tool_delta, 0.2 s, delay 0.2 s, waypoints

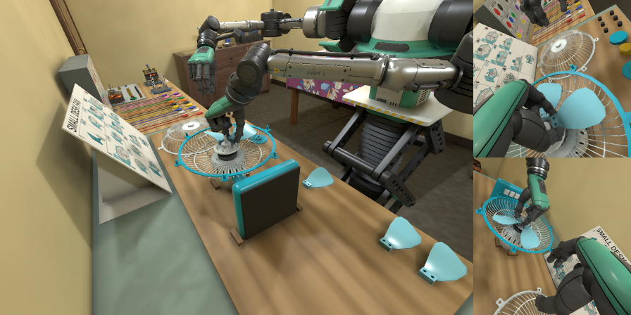R -111 213 711, -4 97 -25, -17 -26 -95, 56, tips 16 11 125, 24 82 126, 6 82 125, -10 41 66, -21 39 60. L -38 279 504, 3 100 5, 76 1 -65, 9, tips 15 -30 124, 15 -61 126, 6 -45 63, -10 -43 56, -22 -42 51. Base. Camera 1246, -5 57 82, 100 9 0

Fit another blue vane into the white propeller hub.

R500500500500500500501i500499500m500500500r500500500l500500500 L500500506500499500491t501487497i502512496m500500500r500500500l500500500 B500500501
